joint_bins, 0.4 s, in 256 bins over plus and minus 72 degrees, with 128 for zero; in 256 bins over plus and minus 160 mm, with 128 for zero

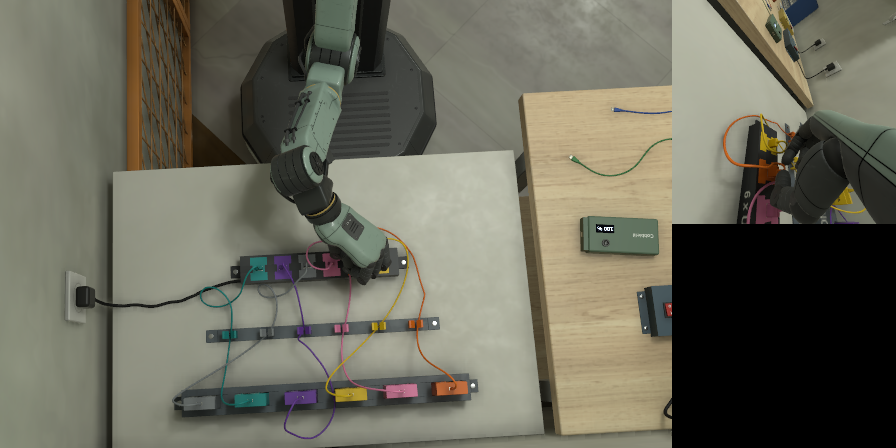R joints 15 9 120 36 -93 -69, 587 -6 900, 39 -10 -91, 47 88 11, 2, tips 22 40 129, 24 70 131, 7 52 90, -14 49 79. Torso joints 602. Base. Camera 780 -59 2269, -20 1 -98, 6 100 0

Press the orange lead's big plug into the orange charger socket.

128 128 128 128 128 128 1 128 132 128 129 124 128 128 128 128 128 128 128 128 128 128 128
